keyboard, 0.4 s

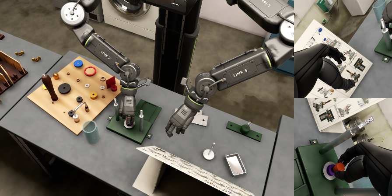R -56 912 562, -14 99 -2, 6 -1 -100, 17, tips 13 24 105, 20 54 106, 6 55 105, -9 35 47, -18 35 43. L 120 812 463, 0 100 0, 73 0 68, 50, tips 13 -8 105, 20 -70 106, 5 -71 105, -9 -34 56, -18 -33 50. Base. Camera 985, 2 81 59, 100 -2 0

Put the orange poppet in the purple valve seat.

R> f5 x14
